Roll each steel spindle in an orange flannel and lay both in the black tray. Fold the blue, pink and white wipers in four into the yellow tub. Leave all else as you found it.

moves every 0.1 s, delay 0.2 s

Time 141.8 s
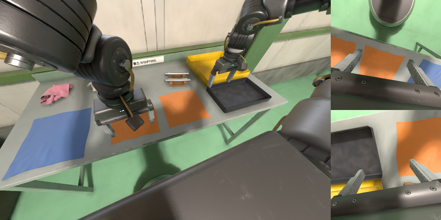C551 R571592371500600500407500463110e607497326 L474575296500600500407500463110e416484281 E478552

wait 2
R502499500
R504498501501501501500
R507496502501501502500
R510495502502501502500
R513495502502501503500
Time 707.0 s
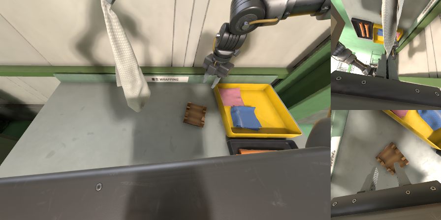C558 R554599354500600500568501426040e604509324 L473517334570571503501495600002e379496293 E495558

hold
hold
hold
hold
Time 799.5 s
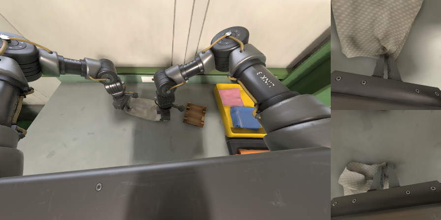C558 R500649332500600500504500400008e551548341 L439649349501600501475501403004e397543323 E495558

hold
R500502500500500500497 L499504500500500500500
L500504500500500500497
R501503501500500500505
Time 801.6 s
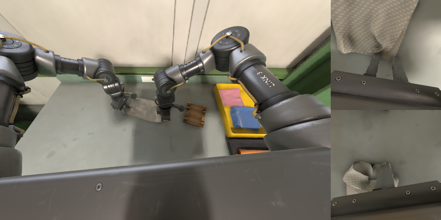C558 R500649331500600500504500400000e551548341 L437648347500600500472500404030e395542322 E495558

hold
hold
R500498500500500500510 L500497500
R501495500500500500509 L499493500500500500503
R501493500 L499491500
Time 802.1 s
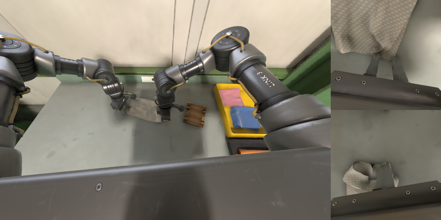C558 R500649331500600500504500400000e551548341 L437648347500600500472500404030e395542322 E495558

R501492499500500500520 L499492500500499500504
R500491500 L499493500
R498490502499500500524 L500493500500499500506
R497490502 L504493503500498500500
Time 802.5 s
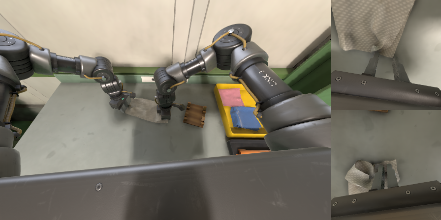C558 R500647331500600500504500400008e552546341 L437645347500600500472500404034e394540321 E495558

R497490502500500500519 L508494507500497500505
R498490501 L510495509500497500500
R498490502500500500512 L510496508500497500505
R498490502 L510496508500497500500
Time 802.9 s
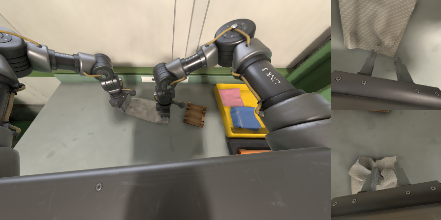C558 R499643332500600500504500400044e552543341 L438643348500600500475500403045e396538322 E495558

R497490502 L510496508500497500500
L506497505
L502499502
R500500500
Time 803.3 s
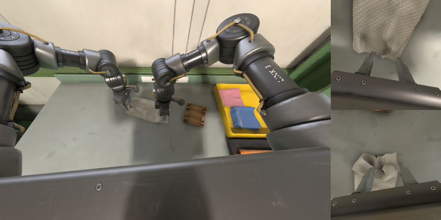C558 R498638333500600500504500400056e551540341 L442641352500600500479500402050e400538323 E495558

hold
R499500500
R496503498 L500503500500499500500
R491507497500500500497 L499507500500499500497
R489509497 L498509501500499500500
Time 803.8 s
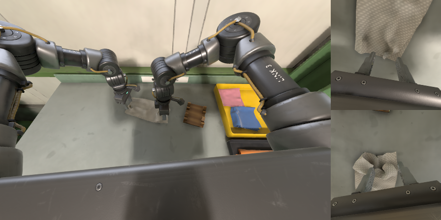C558 R498638333500600500504500400056e551540340 L443641352500600500480500402050e400538324 E495558

R489509497 L498509501500499500500
R493510498501500501500 L499509501500498500500
R498512499 L499509501
R501513499 L499508501500499500500
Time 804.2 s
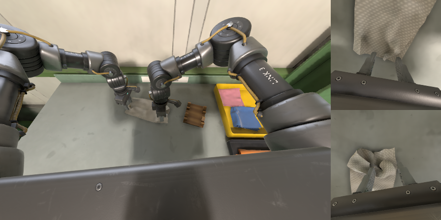C558 R494641332500600500504500400053e547543340 L442644353500600500481500402047e401540324 E495558

R501512500 L499508501500499500500
hold
R499502500
hold
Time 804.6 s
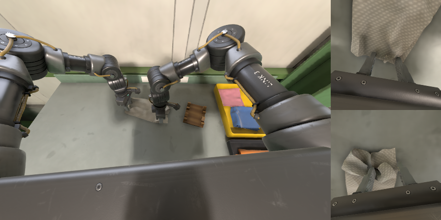C558 R493646332500600500504500400053e546547340 L442648353500600500483500401047e401543324 E495558

R500500499500500500460 L500500499500500500460
R500500500500500500460 L500500500500500500460
R500500500500500500460e499496501 L500500500500500500460
R500500500500500500460 L500500500500500500461
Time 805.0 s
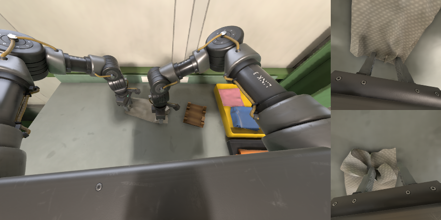C558 R493647332500600501504501400053e546548340 L442648353500600500483500401047e401543324 E495558

R500500499500500500490
R501500500500500500492
R501500500
R500500500500500500493
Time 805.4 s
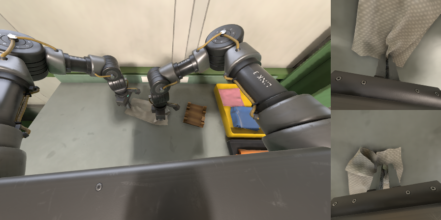C558 R493647332499600501504501400008e546547340 L442648353500600500483500401003e401543324 E495558

R500500500500500500492
R500499500500500500495
hold
hold
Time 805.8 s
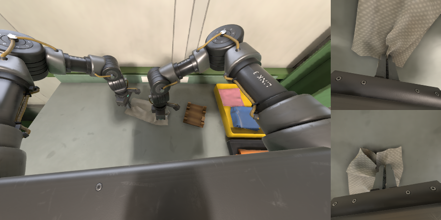C558 R493647332499600501504501400004e546547340 L442648353500600500484500401003e401543324 E495558

hold
hold
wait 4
R501493502500502499500 L501493502
R501486504500504499500 L501486504
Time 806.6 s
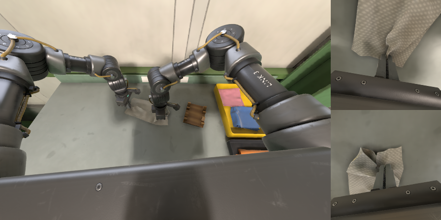C558 R493647332499600501504501400002e546547340 L442648353500600500484500401003e401543324 E495558

R501482505499504500500 L502482505501500500500
R502482505499504500500 L502483505
R503484508500505500500 L502484507
R503486512500505500500 L501487508
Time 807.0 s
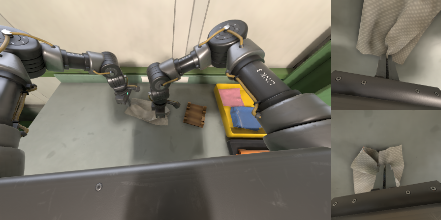C558 R494642333500600500500500400002e547543340 L442643354500600500484500401003e401540324 E495558

R503487514500505500500 L501488509
R503487515500505500500 L502488509
R503487514500505500500 L502488510
R503488513500505500500 L502489509
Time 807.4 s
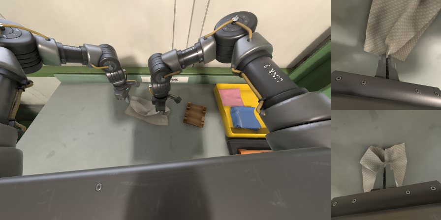C558 R495636338500600500493500400002e549539340 L443638357500600500484500401003e402536324 E495558

R502492508 L501493506
L501497502
hold
hold
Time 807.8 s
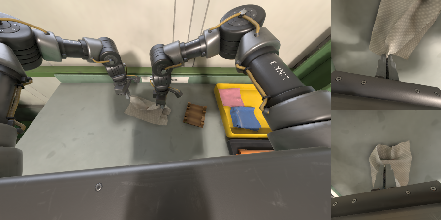C558 R496631343500600500487500401002e551536340 L443633361500600500484500401003e404534324 E495558

hold
R502493501500499500500 L499493496500499500500
R503485501 L497486491500498500500
R504477501500498500500 L496477487500498500500
R505472500500497500500e507478497 L495472483499497500500
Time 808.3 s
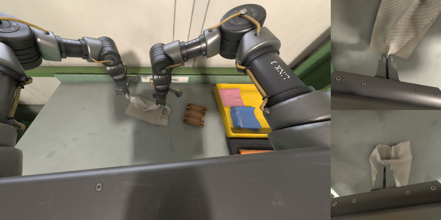C558 R496630343500600500488500401002e551535340 L443632360500600500484500401003e403533324 E495558

R506469502500497500500e508475496 L495469482499496500500
R506469501500497500500e507475495 L495469482499496500500e487476488
R505470498500497500500e505474494 L495470482499497500500e488476487
R503470496500497500500e503469491 L496470482499497500500
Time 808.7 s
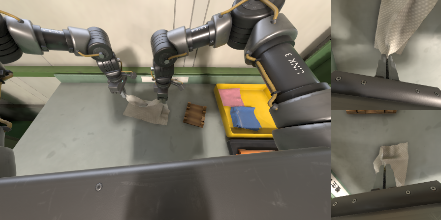C558 R498619344500600500491500400002e555527339 L441622354500600500488500401003e398526320 E495558

R502470492e502469490 L498469482500497500500
R502470490500498499500e503475491 L498469482500496500500
R501471489500497500500e504478491 L499470482500496500500
R501471489 L499470482499497500500
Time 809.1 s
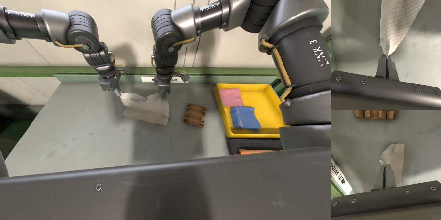C558 R500607342500600500495500400002e557515335 L440609347500600500493500400003e393516315 E495558

R501471489499498500500 L499469482499497500500
R501471488 L500469481500497500500e495474483
R500471487500498500500e502472485 L500470480500497500500e498469480
R501472486e502469482 L500470480e498473480
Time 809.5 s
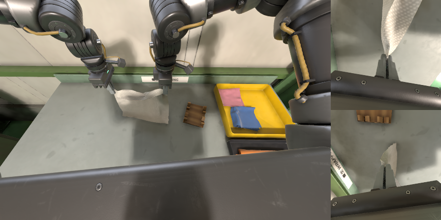C558 R500594337500600500499500400002e559506332 L439596339500600500498500400003e389508309 E495558

R501473485 L500470480e496479481
R501473485 L500471480e495482482
R501475486 L501474482e496483483
R501479487 L501477483
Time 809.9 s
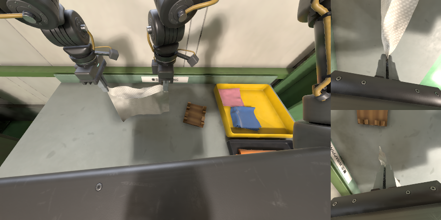C558 R500582332500600501500501400002e560495326 L439583331500600500500500400003e387497301 E495558

R500484490 L501482487
R500488493 L501487490e501488488
R500493497 L500493495
hold
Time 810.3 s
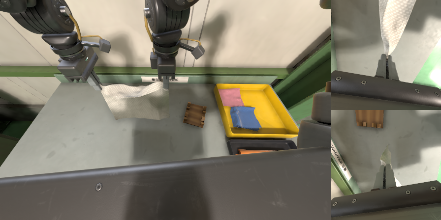C558 R501573326500600500500500400002e562489322 L439573324500600500500500400003e386491294 E495558

hold
hold
L500500500500499500500
R500500499500499500500
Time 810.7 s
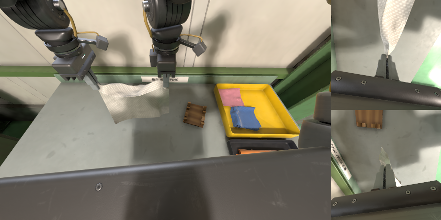C558 R501571325500600500500500400002e562488320 L439571323500600500500500400003e386488292 E495558

hold
hold
hold
hold
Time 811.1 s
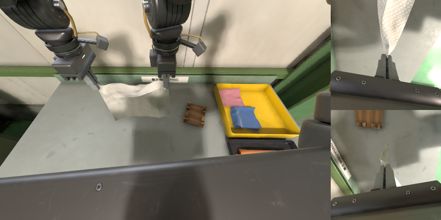C558 R501571325500600500501500400002e562488321 L439571323500600500501500400003e386488292 E495558

hold
hold
hold
hold
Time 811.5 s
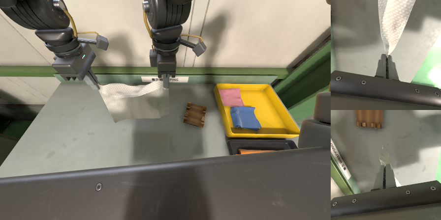C558 R501571325500600500501500400002e562488320 L439571323500600500501500400003e386488292 E495558

hold
hold
hold
hold
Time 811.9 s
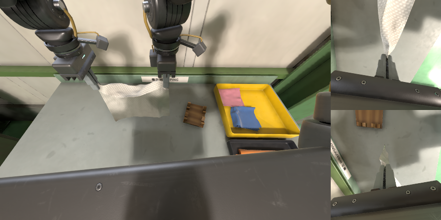C558 R501571325500600500501500400002e562488320 L439571323500600500501500400003e386488292 E495558

hold
hold
hold
hold
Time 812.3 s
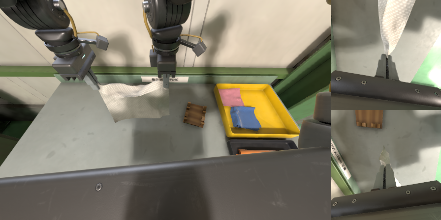C558 R501571325500600500501500400002e562488320 L439571323500600500501500400003e386488292 E495558

hold
hold
hold
hold
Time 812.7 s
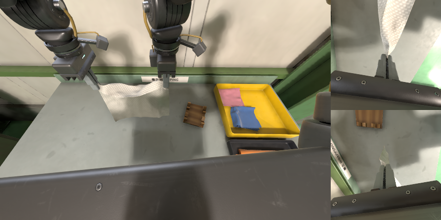C558 R501571325500600500501500400002e562488320 L439571323500600500501500400003e386488292 E495558

hold
hold
hold
hold
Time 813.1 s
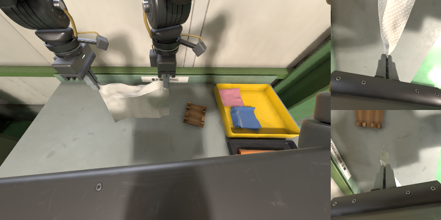C558 R501571325500600500501500400002e562488320 L439571323500600500501500400003e386488292 E495558

hold
hold
hold
hold
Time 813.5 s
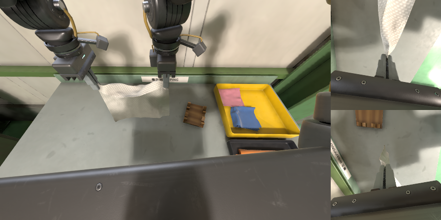C558 R501571325500600500501500400002e562488320 L439571323500600500501500400003e386488292 E495558

hold
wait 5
R501500500 L499500500
R502500500 L498500500
R503500500 L498500500
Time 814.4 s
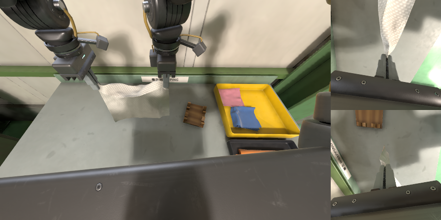C558 R501571325500600500501500400002e562488320 L439571323500600500501500400003e386488292 E495558

R503500500 L498500500
R503500500 L498500499
R503500500 L498500499
L498499500
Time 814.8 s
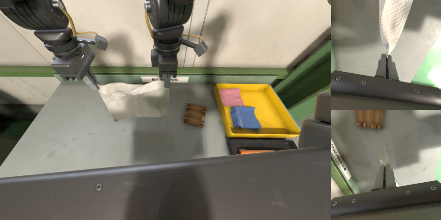C558 R501572325500600500501500400002e563488321 L438572323500600500501500400003e385489291 E495558

R502499500 L497499500
R503499500 L497500500
R503500500
R503500500 L498500499
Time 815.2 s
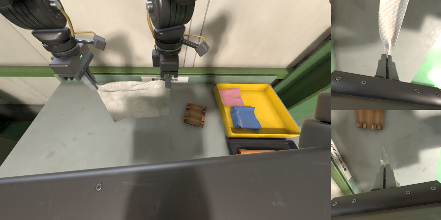C558 R502571326500600500501500400002e564488321 L437571323500600500501500400003e385489291 E495558

R500500500 L500500500
hold
hold
hold
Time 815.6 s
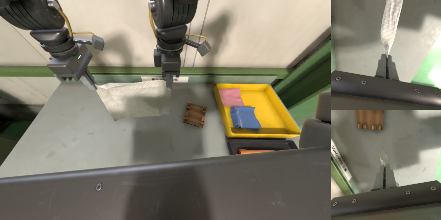C558 R503571326500600500501500400002e565488321 L437571323501600500501500400003e384489291 E495558

hold
hold
hold
hold
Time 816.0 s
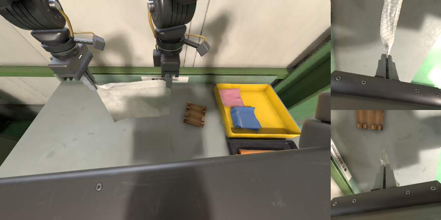C558 R503571326500600500501500400002e564488321 L437572323501600500501500400003e384489291 E495558

hold
R500510499 L501505499
R500521499 L501510499
R499527499 L501514499
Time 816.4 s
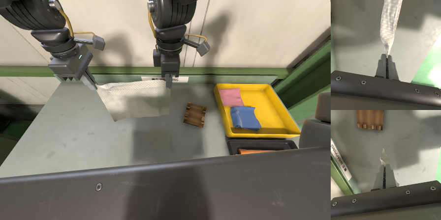C558 R503571326500600500501500400002e564488321 L437572323501600500501500400003e384489291 E495558

R499526499 L501514500
R499526499 L501514499
R499525499 L501513499
R499525498 L502513498
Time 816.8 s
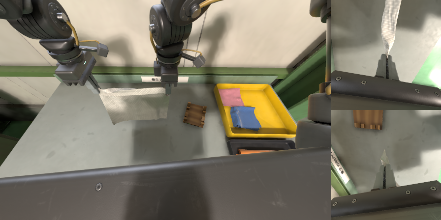C558 R503581325500600500501500400002e562494325 L437577322500600500501500400003e384492293 E495558

R499524500500501500500 L502513500
R499519506501501500500 L500512507501500501500
R500512512502500500500e497505503 L499511514502500501500
R500509514502500500500 L499510517503500500500
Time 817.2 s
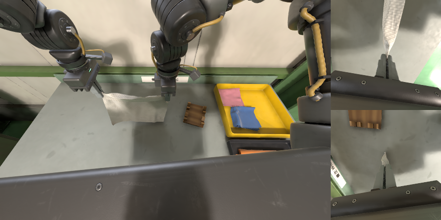C558 R502592325500600500501500400002e560501330 L438582322500600500501500400003e384495296 E495558

R500509515503500500500 L500511517503500500500
R499512518504500500500 L499514522504500500500
R499515523504500500500 L499518528504500500500e506511512
R499517526505500501500 L498520530505500500500
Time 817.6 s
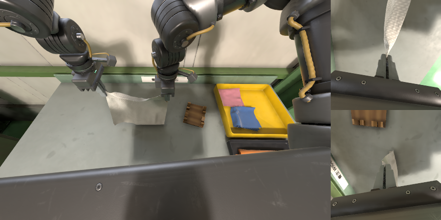C558 R502597330500600503500503400002e559504331 L438587328500600503501503400003e385498300 E495558

R499517526505500501500 L499520530505500500500
R499516523505500500500 L499519528505500500500
R499516522505500500500 L499519526506500500500
R499517521506500500500 L499520525506500500500
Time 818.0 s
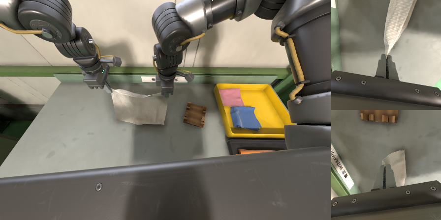C558 R502604340500600509500509400002e558509333 L437595340500600509501509400003e388503305 E495558

R499517521506500500500 L499520525505500501500
R499516522505500501500e495510503 L499519526505500501500
R500516522505500501500 L499519526506500500500
R499517520505500500500 L499520524505500500500
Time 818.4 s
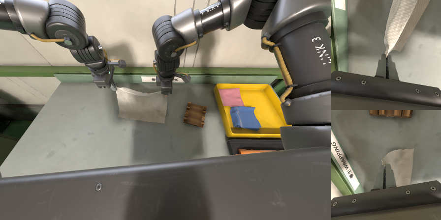C558 R501611350500599516500516401002e556515335 L437604351499599516500516401003e390510311 E495558

R499517520505500500500 L499520523505500500500
R499516520504500500500 L498520524505500500500
R500517520504500501500 L499520524505500500500e507514509
R499517520505500501500 L499520524504500500500
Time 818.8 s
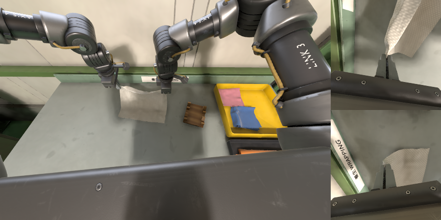C558 R501618359500597523500523403002e553519337 L436612362499597522500522403003e392517315 E495558

R500518520505500500500 L500520523504500500500
R499517516 L499520520504500500500
R499516513503500500500 L499520515504500500500
R499517511503500500500 L499520513
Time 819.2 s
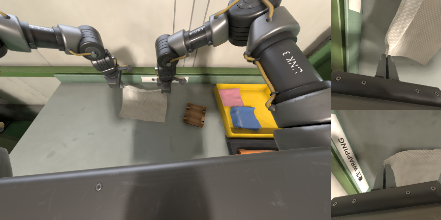C558 R500626367499596528500528404002e552526338 L436621372499596528500528404003e395524319 E495558

R500517511503500501500 L500520513503500500500e502521505
R500517511503500501500 L500520513503500500500e500524504
R500515511503500500500 L499519512503500500500e501522504
R499510506 L499511508e501512502
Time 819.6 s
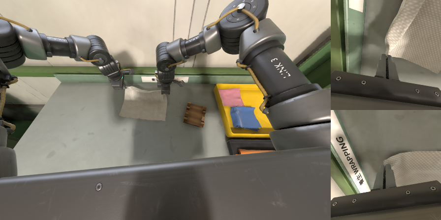C558 R500633372499595532500532405002e550533340 L436629378499595532500532405003e397532321 E495558

R500503502 L500503503
hold
hold
hold
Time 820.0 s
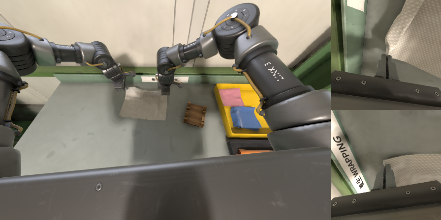C558 R500637375499594534500534406002e549536340 L435634382499594534500534406003e398537322 E495558

hold
hold
hold
hold
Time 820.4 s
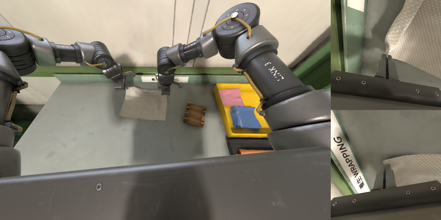C558 R500637375499594534500534406002e549536340 L435634382499594534500534406003e398537322 E495558

R500492492497501501500 L499495492497501500500
R499484484493502501500e503484498 L498490485493502501500
R499480480490503501500 L498486481491503501500
R499481480490503501500 L498486481490503501500
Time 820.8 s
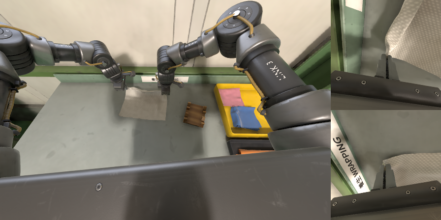C558 R500635373499595531499531405002e550535339 L435633380499595531499531405003e397537322 E495558

R499486482491503500500 L497489482490503500500
R499490483491503500500 L498491484491503500500
R498492484491502500500 L498492484491502500500
R498492484491502500500 L498493483491502500500
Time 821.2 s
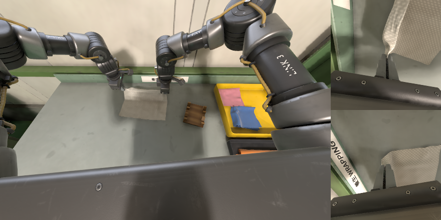C558 R499628365499598518495518402002e551529339 L434628372499598518495518402003e397531321 E495558

R498496483492502500500 L498496482492502500500
R498501482492502499500 L498501482492502500500
R498505481491501499500 L498504482491501500500
R498505482491501500500 L498505482491501500500
